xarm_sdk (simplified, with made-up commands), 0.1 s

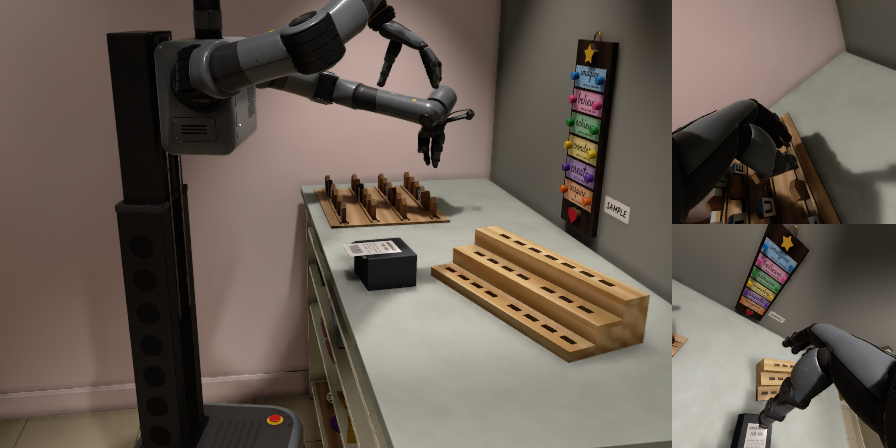R 505 -20 1240, 0 0 -100, 100 0 0, 96, tips 17 -13 122, 29 106 124, 6 107 125, -18 107 121. L 595 461 952, 0 0 -100, 26 -97 0, 21, tips 17 -28 123, 25 -65 125, 6 -66 125, -13 -40 66. Base. Camera 481 -1573 1400, -9 95 -30, 100 9 -1
right.set_servo_cartesian([505.2, -20.4, 1239.7, -180.0, 0.0, 90.0])
right.set_gripper_position(850)
right.move_thumb(16.8, -12.7, 121.9)
right.move_index(29.1, 105.9, 123.5)
right.move_middle(5.6, 107.0, 124.6)
right.move_ring(-18.0, 106.8, 121.1)
left.set_servo_cartesian([594.9, 460.8, 952.5, 179.8, -0.2, 14.8])
left.set_gripper_position(184)
left.move_thumb(16.8, -28.1, 123.5)
left.move_index(25.2, -65.2, 124.8)
left.move_middle(5.6, -65.5, 124.7)
left.move_ring(-13.1, -40.1, 66.4)
base.move(0.0, 0.0, 0.0)

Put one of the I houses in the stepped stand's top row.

right.set_servo_cartesian([504.8, -20.0, 1239.6, -180.0, 0.0, 90.0])
left.set_servo_cartesian([605.1, 483.6, 945.3, 179.8, -0.2, 3.3])
left.set_gripper_position(186)
left.move_thumb(16.2, -27.7, 123.0)
left.move_index(25.0, -64.8, 124.8)
left.move_middle(5.6, -64.9, 124.6)
left.move_ring(-13.1, -40.6, 66.6)
